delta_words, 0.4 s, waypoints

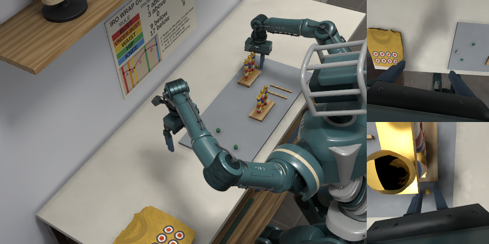R 186 1456 1722, -6 99 -12, -91 0 41, 28. L -121 1202 1086, 0 100 0, 68 0 73, 110. Base. Camera 2289, -7 72 69, 99 10 0

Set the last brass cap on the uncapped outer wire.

R down 1 away 1 close 27 L right 0 B500500500
